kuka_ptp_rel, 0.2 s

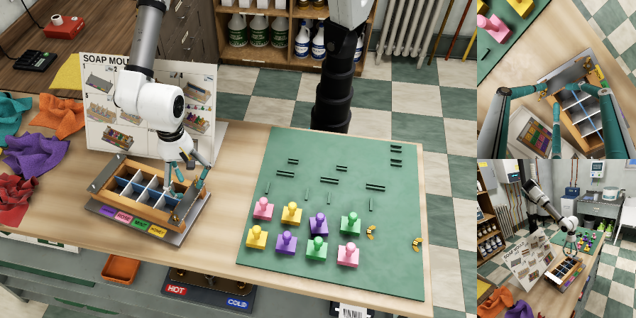R joints 41 128 -97 84 -47 52 -110, 57 -768 88, 0 0 -100, -67 -74 0, 46, tips 0 -30 200, 25 14 200, -25 14 200. Torso joints 397. Base. Camera 622 -1063 914, -49 42 -76, 70 71 -6

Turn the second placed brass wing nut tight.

PTP_REL {A1 1.84, A2 1.69, A3 -2.51, A4 0.78, A5 0.33, A6 -0.49, A7 -2.11}
GRIP(44.8)
